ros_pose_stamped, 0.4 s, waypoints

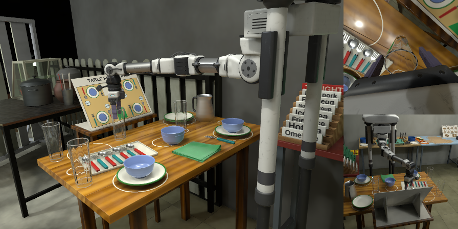R 919 162 874, 0 0 -100, 72 -69 -1, 93. Base. Camera -231 838 1216, 71 -65 -27, -68 -73 -5
pose: {position: {x: 0.9194, y: 0.1616, z: 0.8738}, orientation: {x: -0.919, y: -0.394, z: 0.001, w: 0.003}}
gripper: {position: 0.0933}
base: {forward: 0.0000, left: 0.0000, turn_left: 0.000}

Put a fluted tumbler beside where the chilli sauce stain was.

pose: {position: {x: 0.9192, y: 0.1618, z: 0.8640}, orientation: {x: -0.919, y: -0.394, z: 0.000, w: 0.003}}
gripper: {position: 0.0573}
base: {forward: 0.0000, left: 0.0001, turn_left: 0.000}
